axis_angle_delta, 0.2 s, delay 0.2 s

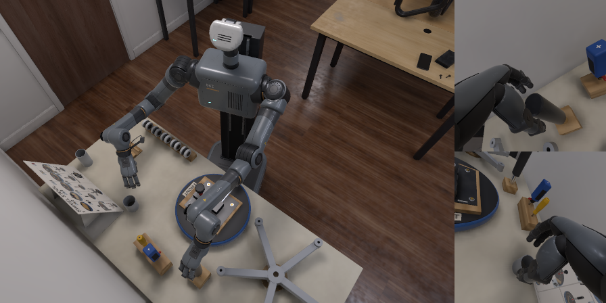R 513 -315 203, 0 0 -100, 86 50 0, 58, tips 16 9 123, 27 84 125, 6 85 125, -16 84 121. L 795 100 279, -1 1 -100, -97 24 1, 72, tips 17 -3 123, 28 -91 125, 6 -91 125, -17 -91 121. Base. Camera 1021 329 1516, -50 -18 -84, -33 94 -1

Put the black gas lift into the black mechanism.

right position: 0.0 0.0 0.0; gripper: 5.8; thumb: 0.0 0.0 0.0; index: 0.0 0.1 0.0; middle: 0.0 0.0 -0.1; ring: 0.0 0.0 0.0
left position: 0.1 -0.3 -4.2; rotation: -0.72 -0.38 0.58 0.9; gripper: 7.1; thumb: 0.0 0.0 0.1; index: 0.0 0.0 0.0; middle: 0.0 0.0 0.0; ring: 0.0 0.0 0.0
base: 0.0 0.0 0.0
